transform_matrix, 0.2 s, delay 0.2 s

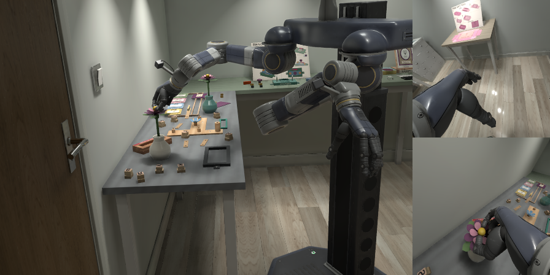R 534 -393 198, 50 -2 -86, -3 -100 0, 13, tips 18 27 107, 18 65 108, 6 45 63, -10 43 56, -22 42 51. L 283 384 188, 29 -2 -96, 9 -99 4, 96, tips 15 12 123, 21 -106 124, 4 -106 125, -13 -107 122, -28 -104 102. Base. Camera 964 1104 589, -37 -87 -32, -91 41 -6
right matrix: 0.864 -0.033 0.502 0.534 -0.027 -0.999 -0.019 -0.393 0.503 0.003 -0.865 0.198; gripper: 0.013; thumb: 0.018 0.027 0.107; index: 0.018 0.065 0.108; middle: 0.006 0.045 0.063; ring: -0.010 0.043 0.056; little: -0.022 0.042 0.051
left matrix: 0.951 0.093 0.295 0.283 0.102 -0.995 -0.015 0.384 0.292 0.045 -0.955 0.188; gripper: 0.096; thumb: 0.015 0.012 0.123; index: 0.021 -0.106 0.124; middle: 0.004 -0.106 0.125; ring: -0.013 -0.107 0.122; little: -0.028 -0.104 0.102
base: 0.000 0.000 0.000

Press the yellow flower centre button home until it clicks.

right matrix: 0.863 -0.033 0.503 0.534 -0.027 -0.999 -0.020 -0.392 0.504 0.004 -0.864 0.207; gripper: 0.012; thumb: 0.017 0.028 0.107; index: 0.017 0.066 0.108; middle: 0.006 0.044 0.071; ring: -0.010 0.041 0.062; little: -0.021 0.040 0.055
left matrix: 0.951 0.093 0.295 0.283 0.102 -0.995 -0.016 0.384 0.292 0.046 -0.955 0.188
